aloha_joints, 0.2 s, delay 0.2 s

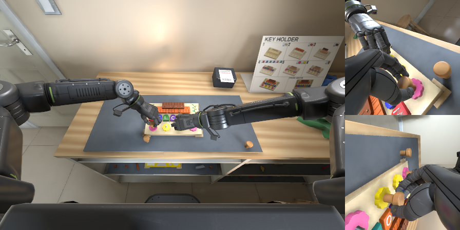R joints 92 42 -125 121 25 -15 3, 442 -34 64, 59 18 -79, -29 96 0, 21, tips 12 21 104, 20 55 106, 5 55 105, -8 34 54, -18 33 49. L joints 87 43 -109 100 119 -49 -66, 443 96 66, 0 1 -100, 26 96 0, 19, tips 14 -25 104, 20 -55 104, 5 -57 104, -8 -34 53, -18 -33 48. Torso joints 730. Base. Head 0 54. Camera 127 0 570, 59 0 -81, 0 -100 0
[1.520, 0.758, -1.906, 1.750, 2.085, -0.848, -1.151, 0.23, 0.014, -0.025, 0.104, 0.020, -0.055, 0.104, 0.005, -0.057, 0.104, -0.008, -0.034, 0.053, -0.018, -0.033, 0.048, 1.606, 0.742, -2.179, 2.107, 0.443, -0.270, 0.055, 0.26, 0.012, 0.021, 0.104, 0.020, 0.055, 0.106, 0.005, 0.055, 0.105, -0.008, 0.034, 0.054, -0.018, 0.033, 0.049, 0.730, 0.000, 0.000, 0.000, 0.001, 0.941]

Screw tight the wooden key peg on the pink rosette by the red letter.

[1.508, 0.738, -1.886, 1.717, 2.110, -0.902, -1.225, 0.05, 0.016, -0.055, 0.090, 0.017, -0.040, 0.099, 0.005, -0.039, 0.097, -0.009, -0.034, 0.050, -0.017, -0.033, 0.045, 1.547, 0.757, -2.113, 2.135, 0.412, -0.369, 0.095, 0.05, 0.017, 0.056, 0.088, 0.017, 0.037, 0.099, 0.004, 0.039, 0.097, -0.008, 0.034, 0.051, -0.017, 0.033, 0.046, 0.730, 0.000, 0.000, -0.001, 0.002, 0.941]
